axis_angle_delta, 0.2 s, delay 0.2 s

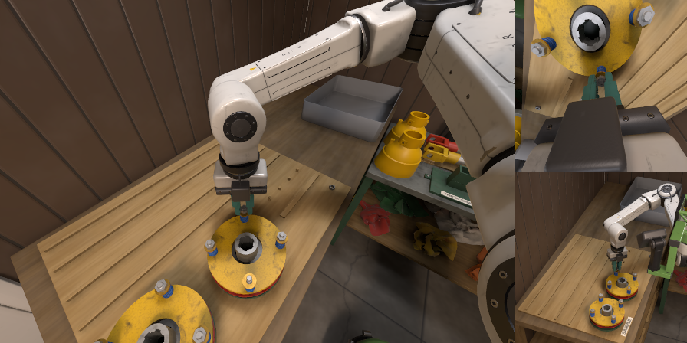R 674 -49 948, 0 0 -100, 76 65 0, 16. Base. Camera 493 130 1305, 44 -56 -70, -79 -62 0

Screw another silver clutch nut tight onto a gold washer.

position: 0.0 0.0 0.0; rotation: 0.00 0.00 -1.00 49.4; gripper: 3.1
base: 0.0 0.0 0.0
